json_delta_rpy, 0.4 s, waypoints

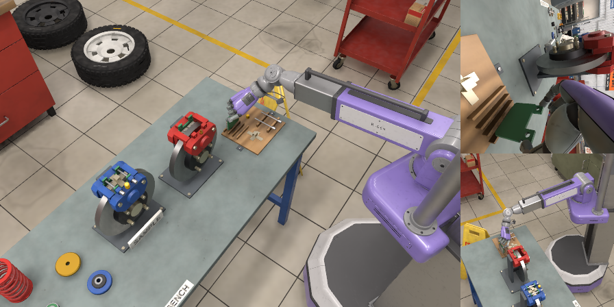R 669 352 90, 54 23 -81, -39 92 0, 33, tips 16 9 116, 15 83 112, 7 32 73, -8 28 67, -16 30 58. Base. Camera -232 889 1214, 52 -31 -79, -51 -86 0

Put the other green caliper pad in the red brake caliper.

{"arm": {"position": {"x": -20.8, "y": 23.8, "z": 90.0}, "rotation": {"roll": 0.2, "pitch": 0.0, "yaw": 0.0}, "grip": 0.20, "thumb": {"thumb_x": 0.3, "thumb_y": 11.8, "thumb_z": -1.0}, "index": {"index_x": 1.3, "index_y": -10.0, "index_z": -1.4}, "middle": {"middle_x": 0.0, "middle_y": 0.0, "middle_z": -3.0}, "ring": {"ring_x": -0.1, "ring_y": -0.4, "ring_z": -2.1}, "little": {"little_x": 0.0, "little_y": 1.0, "little_z": -1.0}}, "base": {"forward": 0.1, "left": -0.3, "turn_left": 0.0}}
